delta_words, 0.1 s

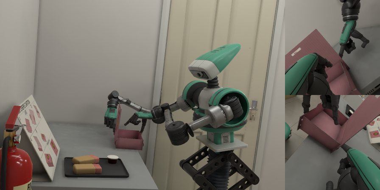R -139 466 2006, -1 100 5, 8 5 -100, 61, tips 16 17 107, 24 144 97, 6 43 75, -10 41 66, -22 39 60. L -14 417 1907, -46 89 -1, 89 46 5, 63, tips 15 10 123, 15 -94 127, 6 -43 74, -10 -40 66, -21 -39 60. Base. Camera 498, 1 11 99, 99 -10 0

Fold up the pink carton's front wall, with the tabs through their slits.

R right 1 down 1 tipaway 0 open 2t501500500i505504495m500500501r500500500l500500500 L left 7 near 1 tipaway 0 close 13t501494501i500496498m500500500r500500500l500500500 B500500500
